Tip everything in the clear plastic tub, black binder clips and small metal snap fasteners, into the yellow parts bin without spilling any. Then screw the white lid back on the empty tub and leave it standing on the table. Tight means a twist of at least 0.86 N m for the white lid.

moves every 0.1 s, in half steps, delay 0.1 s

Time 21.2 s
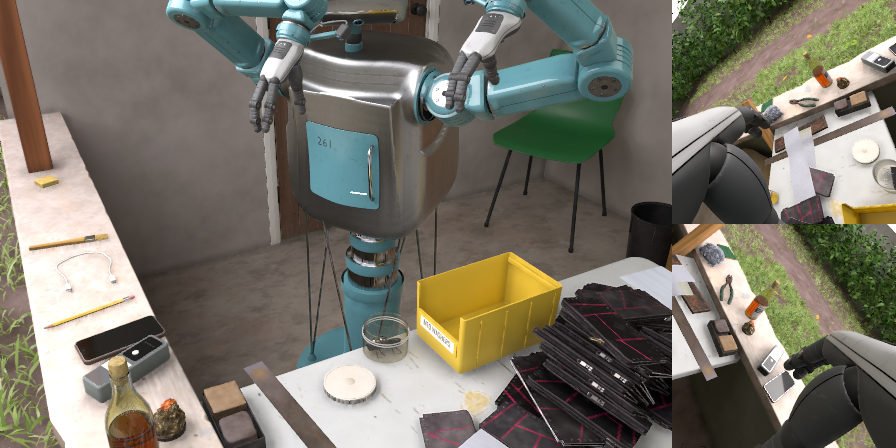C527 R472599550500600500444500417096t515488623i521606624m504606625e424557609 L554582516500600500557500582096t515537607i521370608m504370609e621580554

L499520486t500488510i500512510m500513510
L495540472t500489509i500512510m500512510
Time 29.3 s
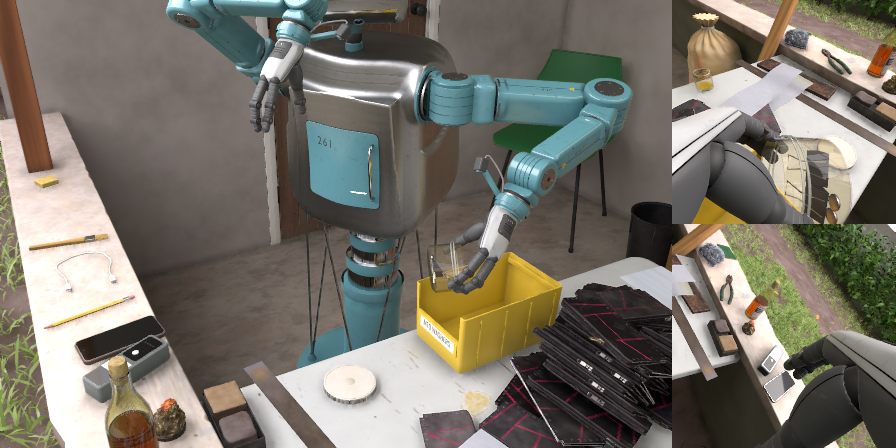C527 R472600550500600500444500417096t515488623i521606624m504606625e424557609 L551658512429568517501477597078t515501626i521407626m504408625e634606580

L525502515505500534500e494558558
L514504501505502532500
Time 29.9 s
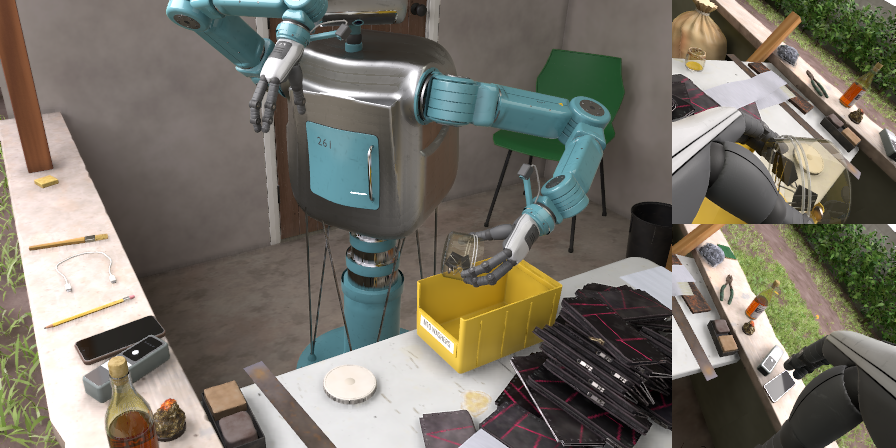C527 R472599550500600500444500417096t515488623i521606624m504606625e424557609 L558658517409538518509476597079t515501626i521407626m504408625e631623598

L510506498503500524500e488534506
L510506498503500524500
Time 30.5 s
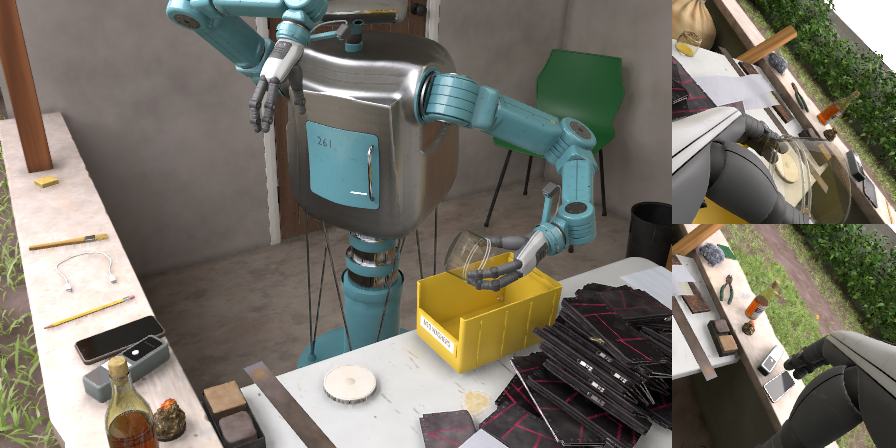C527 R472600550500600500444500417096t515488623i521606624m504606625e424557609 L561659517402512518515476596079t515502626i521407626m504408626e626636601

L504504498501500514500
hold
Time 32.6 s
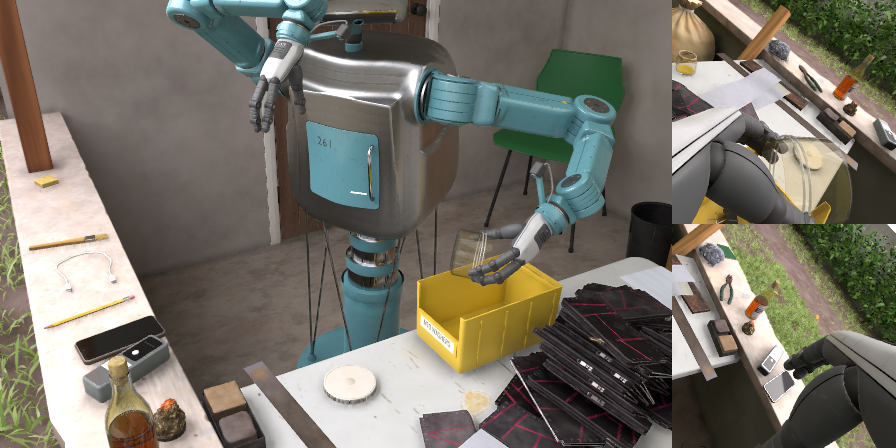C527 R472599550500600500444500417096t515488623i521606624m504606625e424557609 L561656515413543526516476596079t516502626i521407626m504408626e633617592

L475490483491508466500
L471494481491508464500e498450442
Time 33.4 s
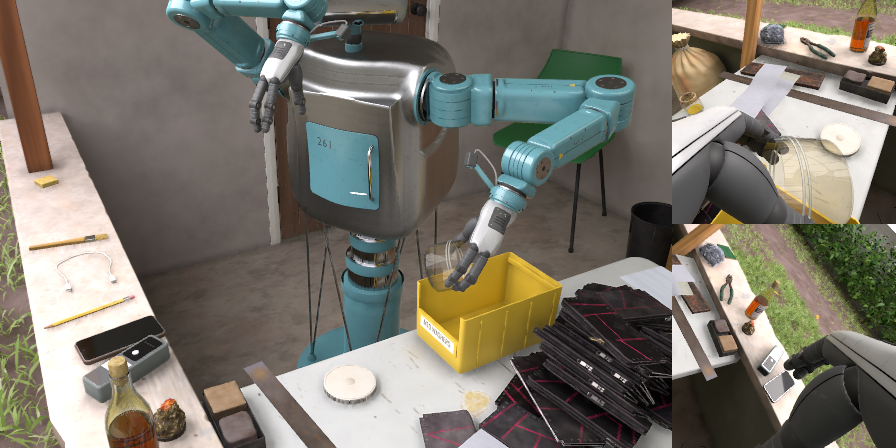C527 R472600550500600500444500417096t515488623i521606624m504606625e424557609 L548656506453585524516482597078t516502625i521409626m504409626e631601565

L447522472487508466500
L445526474485508465500
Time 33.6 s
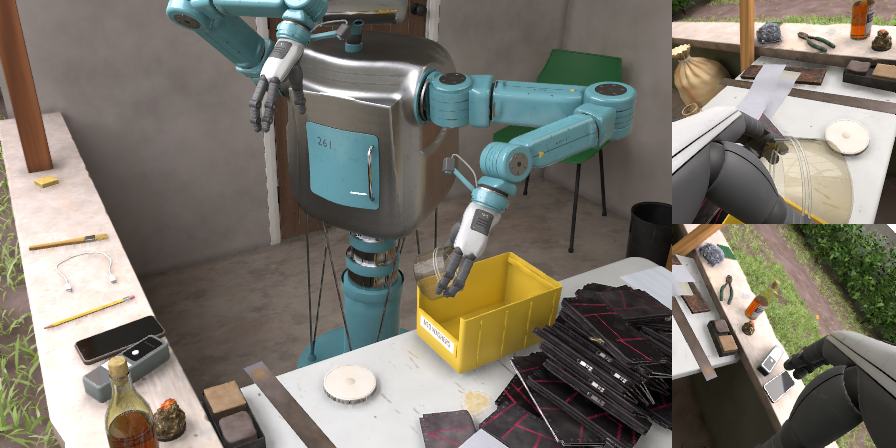C527 R472599550500600500444500417096t515488623i521606624m504606625e424557609 L543658504465591521516484597079t515502625i521409626m505409626e627602555

L445530476485506465500
L445534478485506465500
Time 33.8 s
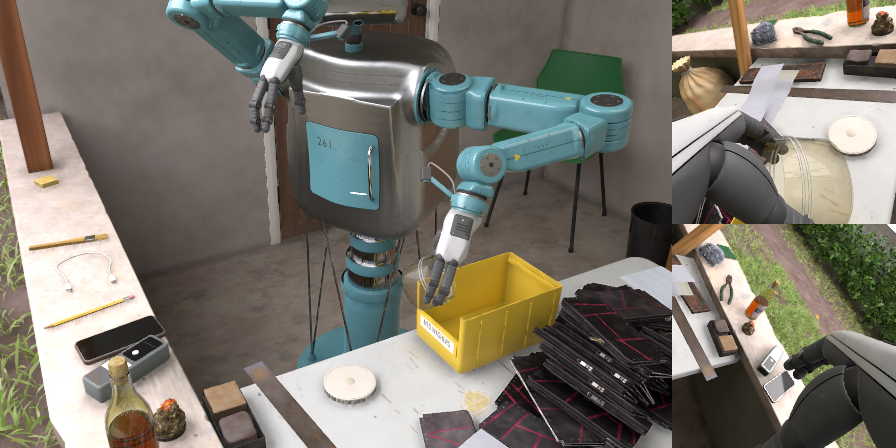C527 R472600550500600500444500417096t515488623i521606624m504606625e424557609 L538661501477596517517487598079t515502625i521409626m505409626e621604545

L447536482485508465500
L448540486483508465500
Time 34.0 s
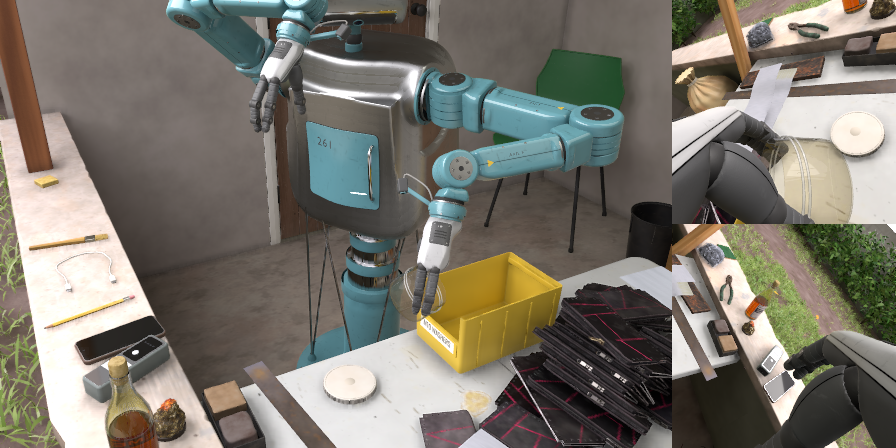C527 R472599550500600500444500417096t515488623i521606624m504606625e424557609 L533665498490599512517490598079t515502625i521409626m505409626e613607535

L452544490483508467500e412526439
L456546494483508467500
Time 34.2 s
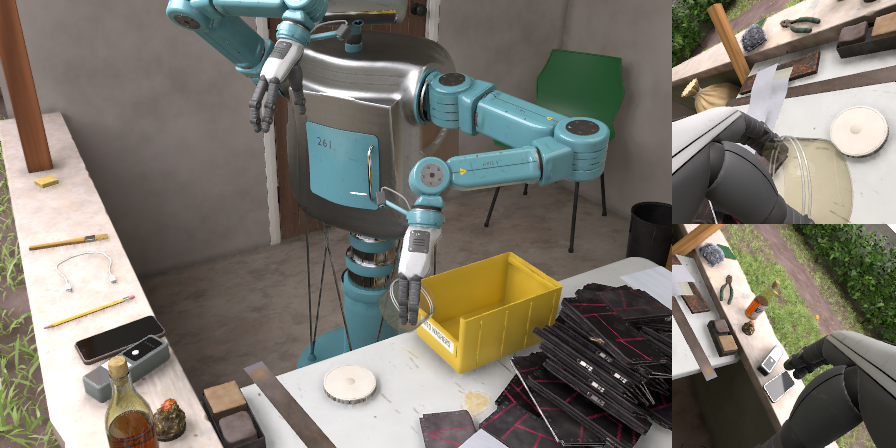C527 R472599550500600500444500417096t515488623i521606624m504606625e424557609 L528669496503600506519493598079t515502625i521409626m505409626e604611528

L462548501483508467500
L470552509483508467500
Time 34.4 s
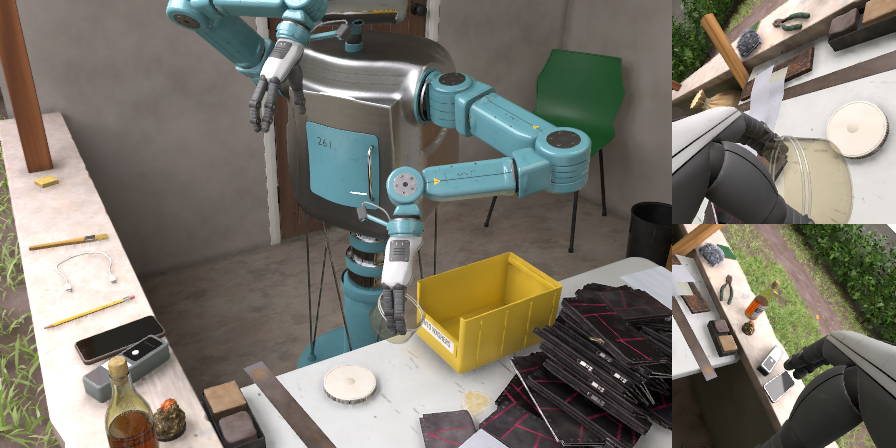C527 R472599550500600500444500417096t515488623i521606624m504606625e424557609 L523674495515599500521497598079t515502625i521409626m505409626e594613522

L477550517483508467500
L487550528483506467500
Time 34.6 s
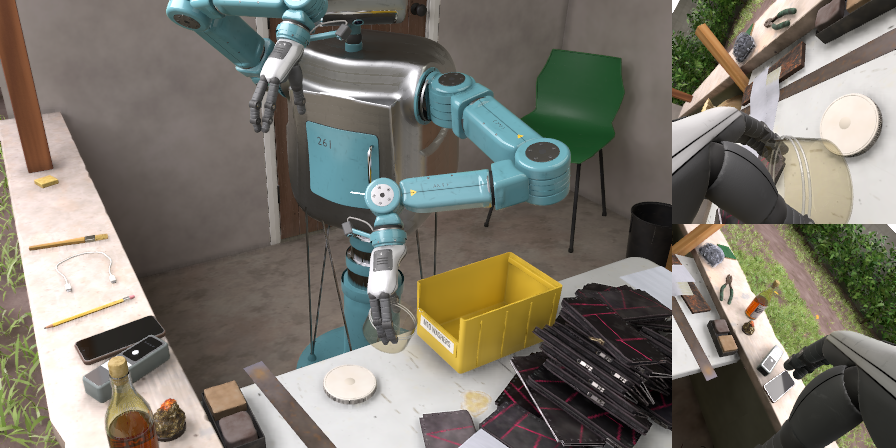C527 R472600550500600500444500417096t515488623i521606624m504606625e424557609 L520679496527596493524500597079t515502625i521409626m505409626e585617519

L497548534483506469500
L505544534485506475500
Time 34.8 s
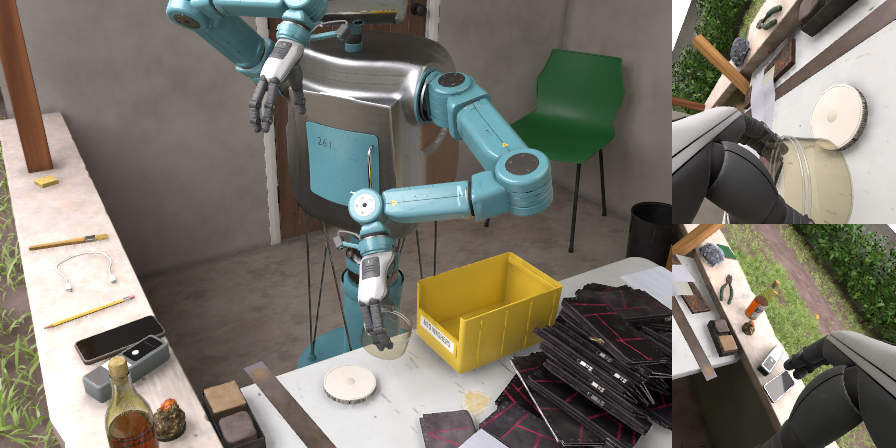C527 R472600550500600500444500417096t515488623i521606624m504606625e424557609 L519684498538592487526503596079t515502625i521409626m505409626e578621517

L509536528489506482500e464524501
L505530516494504490500e476514501
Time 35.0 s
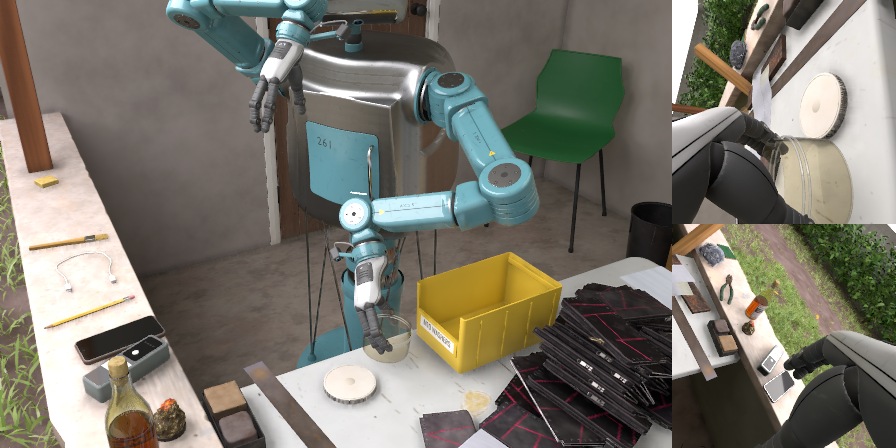C527 R472600550500600500444500417096t515488623i521606624m504606625e424557609 L520689501546587480529506595079t515502625i521409626m505409626e572625517

L502526506498500496500t500490502i500509501m500504500
L502518502t500497501i500503500m500501500
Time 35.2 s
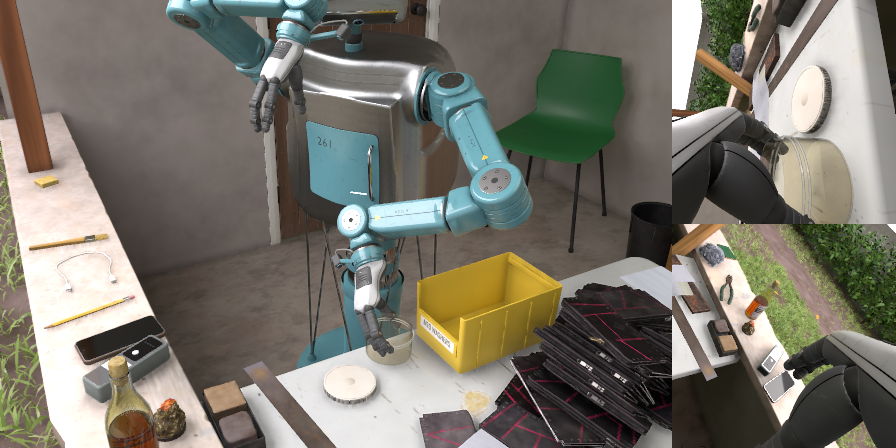C527 R472599550500600500444500417096t515488623i521606624m504606625e424557609 L521692503550584477531507595079t515502625i521409626m505409626e570627517

L500510500t500501500i500499500m500499500
Li500499500m500499500
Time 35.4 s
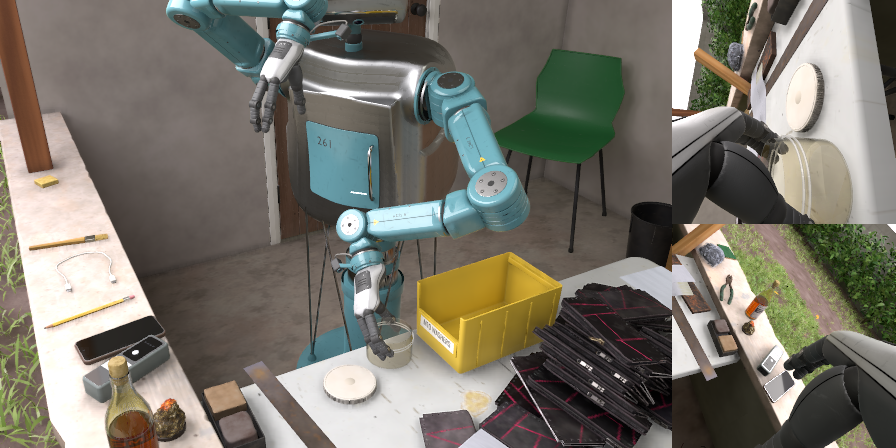C527 R472599550500600500444500417096t515488623i521606624m504606625e424557609 L521694503550583477530508595081t515504625i521408626m504408626e569628517

Lt501500500i500499500m500499500
Lt501500500i500499500m500498500
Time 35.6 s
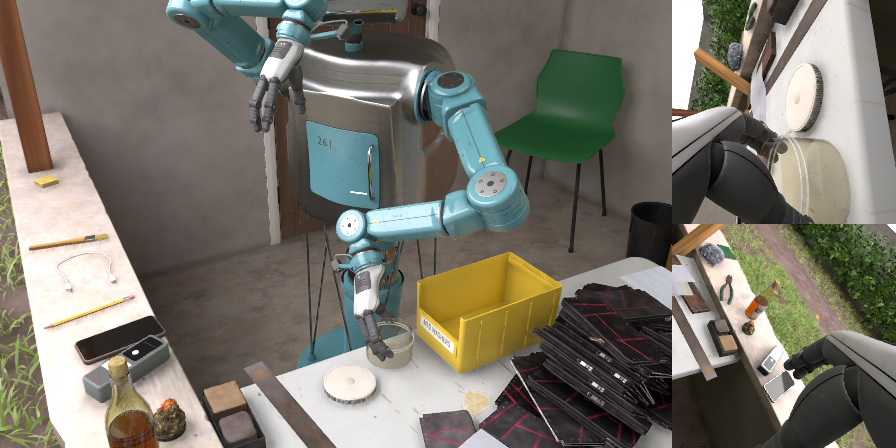C527 R472599550500600500444500417096t515488623i521606624m504606625e424557609 L521694503550583477530508595085t514506625i520406625m504407626e569628517

Lt501505499i500494501m500493500
Lt500514494i501485497m500483498
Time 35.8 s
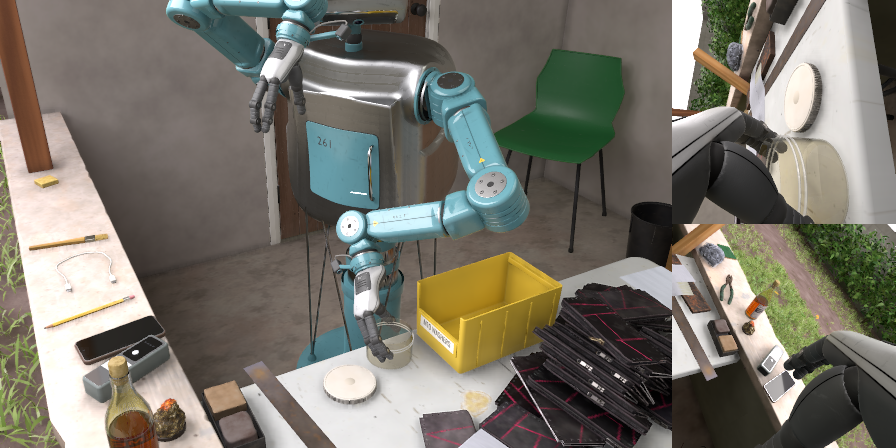C527 R472600550500600500444500417096t515488623i521606624m504606625e424557609 L521695503550584477531507595086t515506625i520405625m504406626e569628517

Lt500517492i501484496m500484497
Lt500510495i500490496
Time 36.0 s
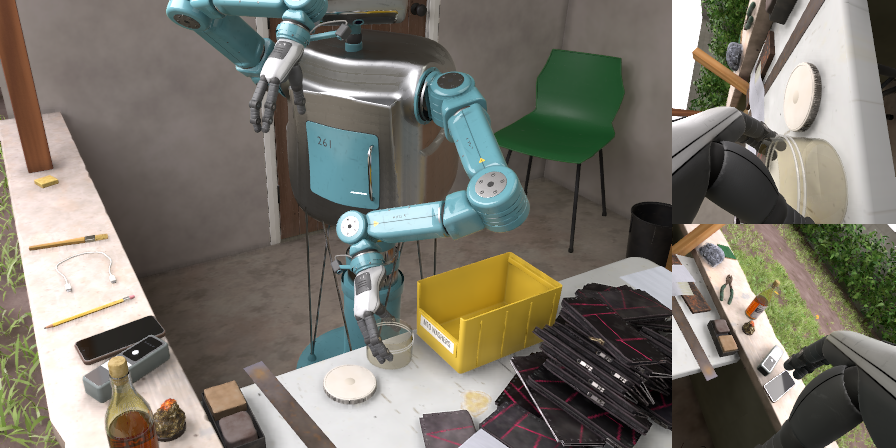C527 R472600550500600500444500417096t515488623i521606624m504606625e424557609 L521695503550584478530507595096t515511623i521399625m504399626e569628517

Lt500502499i500497498
Lt500497502m500499499
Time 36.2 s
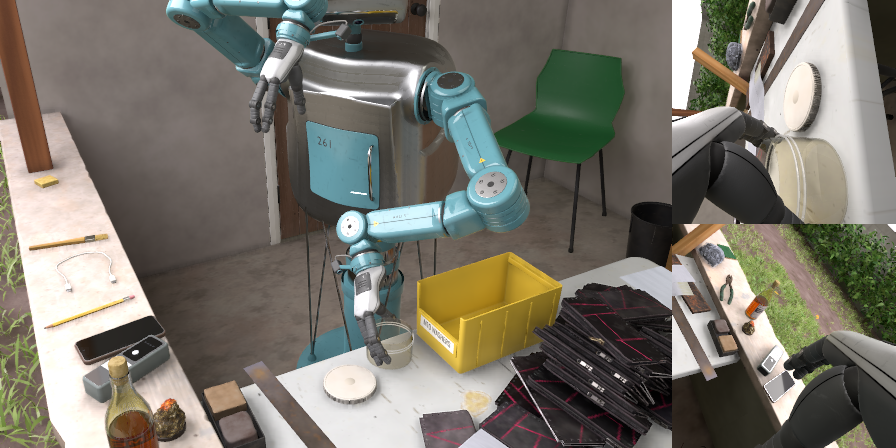C527 R472599550500600500444500417096t515488623i521606624m504606625e424557609 L521695503550584478530507595096t515521618i521389622m504390624e569628517

hold
hold
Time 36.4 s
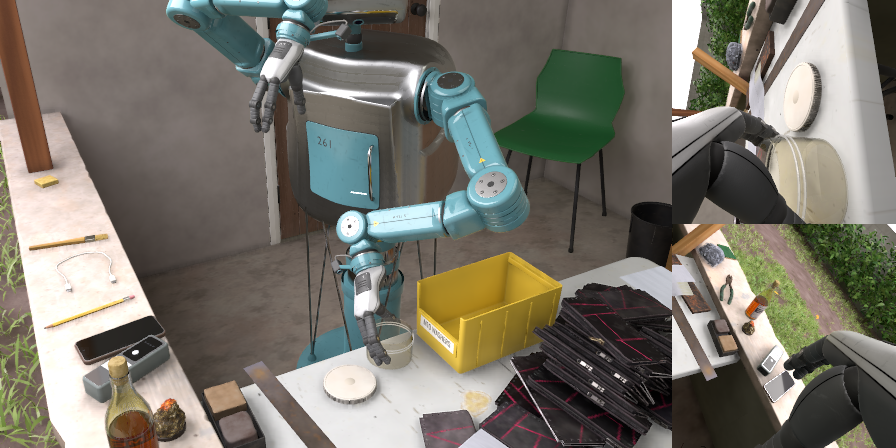C527 R472599550500600500444500417096t515488623i521606624m504606625e424557609 L521695503550584478530507595096t515520620i521389622m504389623e569628517

L498488500t500499500
L494472500
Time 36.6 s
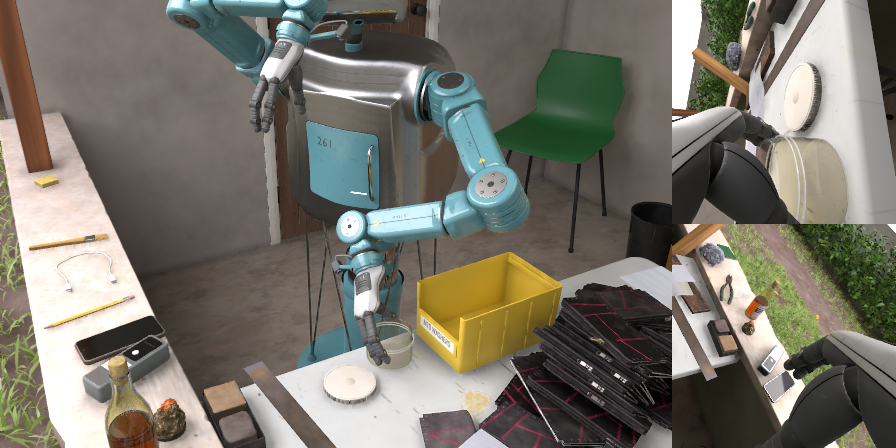C527 R472599550500600500444500417096t515488623i521606624m504606625e424557609 L521695503550584478530507595096t515518621i521389621m504389623e569628517

L486454495502500506500
L476442487506498512500
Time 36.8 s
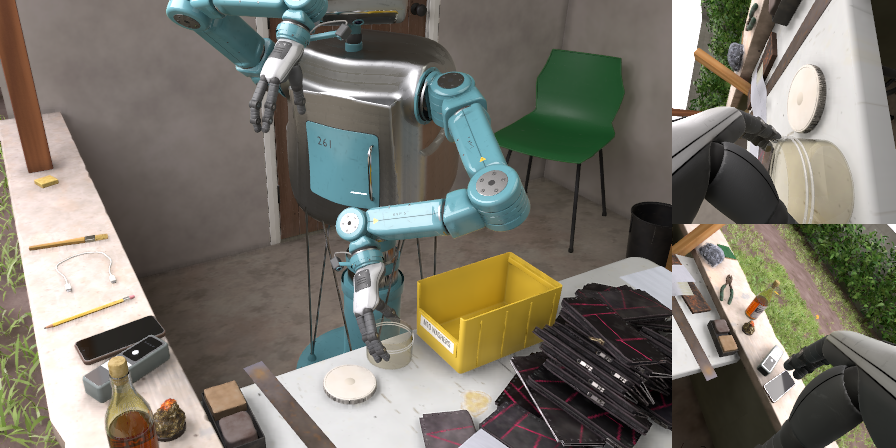C527 R472599550500600500444500417096t515488623i521606624m504606625e424557609 L520692503550584478530507595096t515517621i521389621m504389623e569627517

L467446471509496520500
L462458459511496528500e516472497
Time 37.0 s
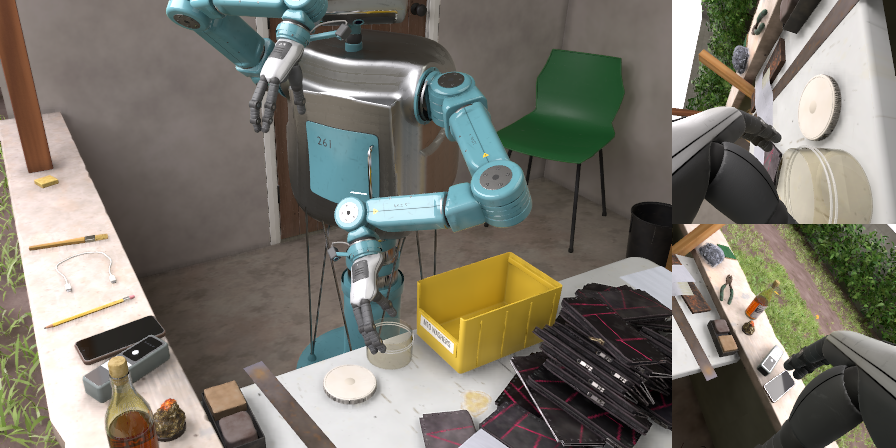C527 R472599550500600500444500417096t515488623i521606624m504606625e424557609 L518686502546586479530507595096t515517621i521389621m504389623e570624516

L458476448513496533500e518476497
L458492442513496533500e514488501
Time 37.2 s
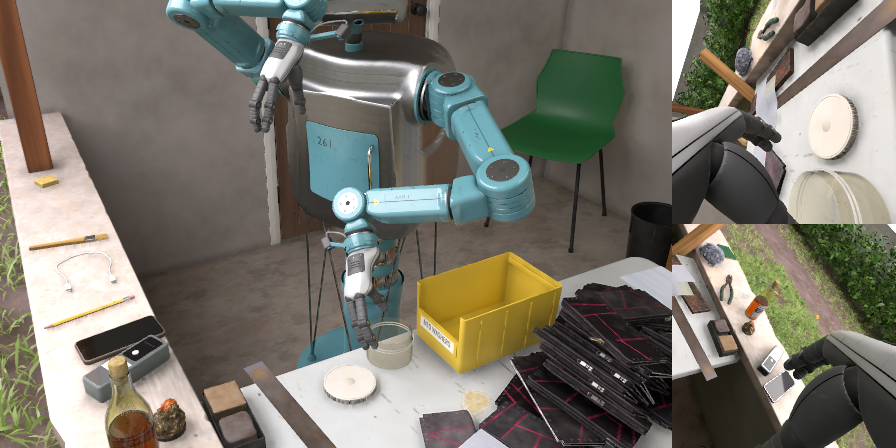C527 R472600550500600500444500417096t515488623i521606624m504606625e424557609 L513682498538591484528506596096t515517621i521389621m504389623e572621516

L460504442513494533500e512498502
L468512447513494533500e514502505
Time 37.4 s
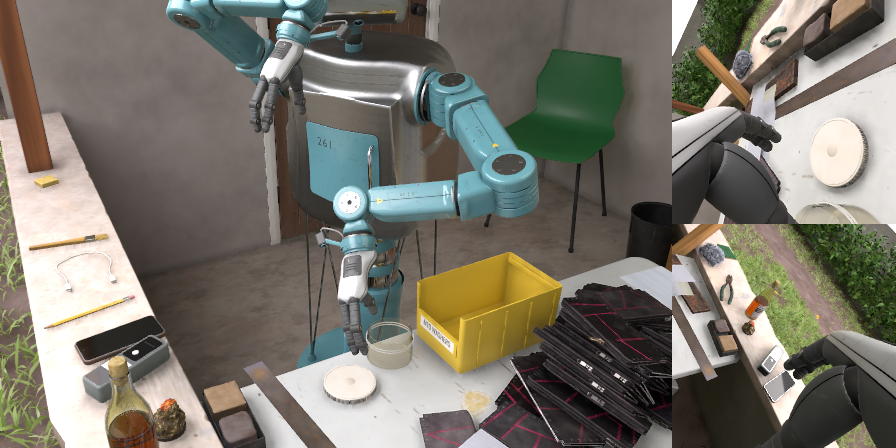C527 R472600550500600500444500417096t515488623i521606624m504606625e424557609 L508681492527596489525504597096t515517621i521389621m504389623e573620516

L476512459511496530500
L485506471509496528500
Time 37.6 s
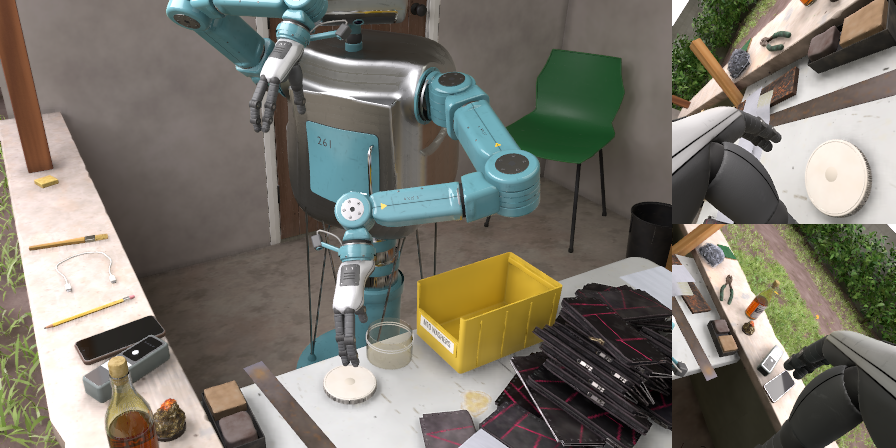C527 R472599550500600500444500417096t515488623i521606624m504606625e424557609 L504682487516599495523502597096t515517621i521389621m504389623e574620516

L495502486507498520500
L498500494504498512500
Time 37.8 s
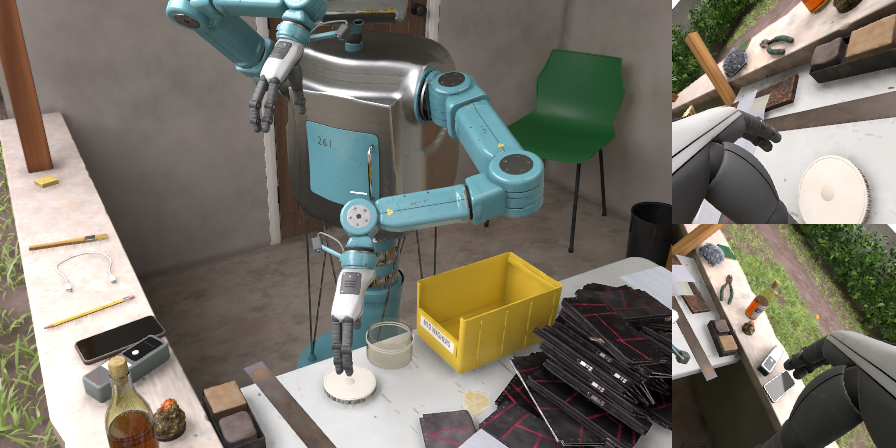C527 R472600550500600500444500417096t515488623i521606624m504606625e424557609 L502683484506600498521500598096t515517621i521389621m504389623e576620517

L500500498502498506500
hold
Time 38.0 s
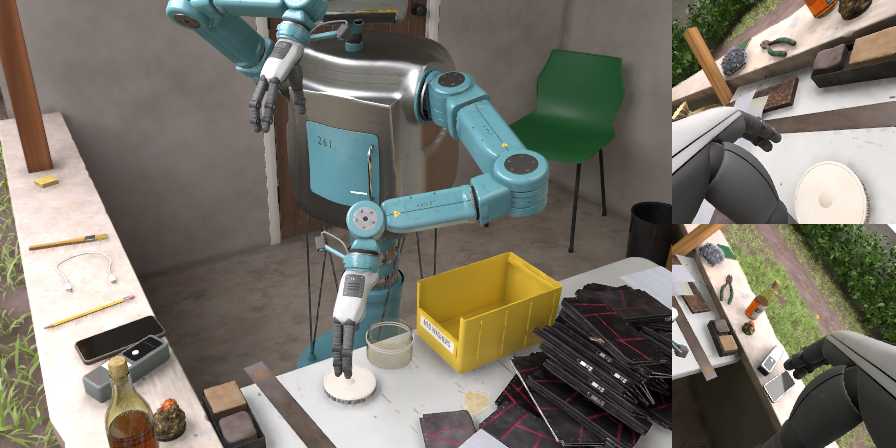C527 R472600550500600500444500417096t515488623i521606624m504606625e424557609 L501683483501600500521500598096t515517621i521389621m504389623e578620517

hold
hold
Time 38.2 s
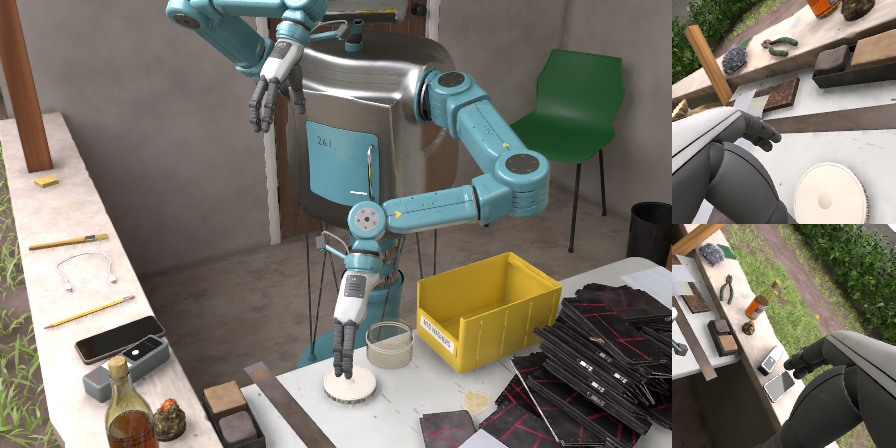C527 R472600550500600500444500417096t515488623i521606624m504606625e424557609 L501683483500600500520500598096t515517621i521389621m504389623e578620517

L498516500
L498534500500502500500
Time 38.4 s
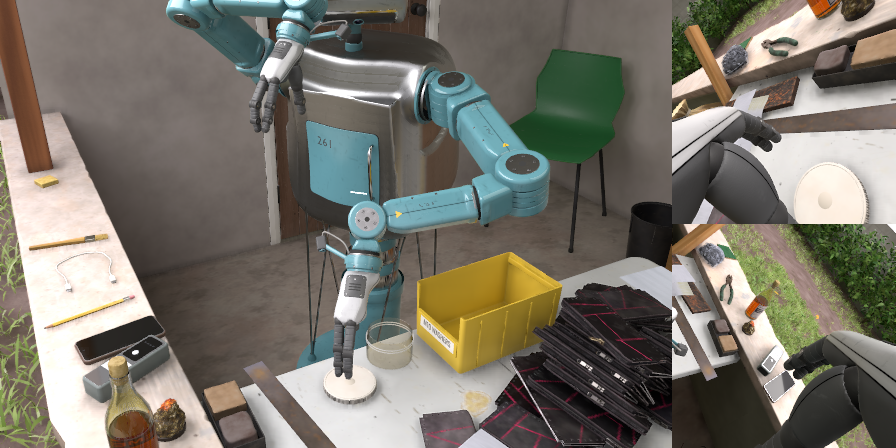C527 R472599550500600500444500417096t515488623i521606624m504606625e424557609 L501683483500600500520500598096t515517621i521389621m504389623e578620517

L498556500
L500570500
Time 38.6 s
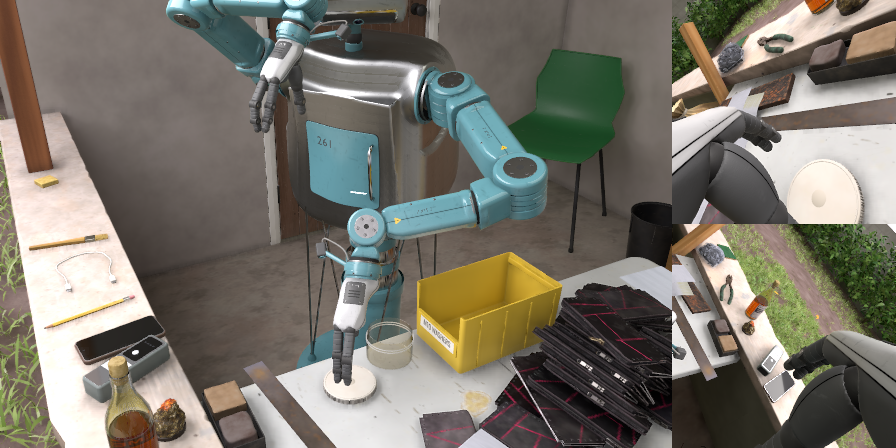C527 R472599550500600500444500417096t515488623i521606624m504606625e424557609 L501687483500600500521500598096t515517621i521389621m504389623e578622517

L500568502498500500500
L500554500e490520504
